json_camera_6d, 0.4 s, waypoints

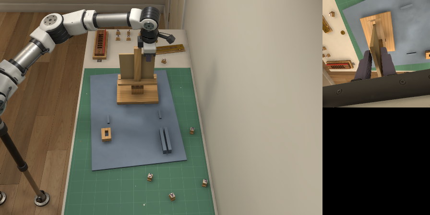R -53 -214 1331, -7 46 89, 6 89 -45, 20. Base. Camera 1182, 5 -64 -76
{"arm": {"position": [-0.053, -0.214, 1.331], "rotation": [0.996, -0.028, 0.088, 0.065, 0.889, -0.453], "gripper": 0.020}, "base": [0.000, 0.000, 0.000]}

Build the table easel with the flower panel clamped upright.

{"arm": {"position": [-0.053, -0.217, 1.326], "rotation": [0.996, -0.029, 0.089, 0.066, 0.889, -0.453], "gripper": 0.024}, "base": [0.000, 0.000, 0.000]}
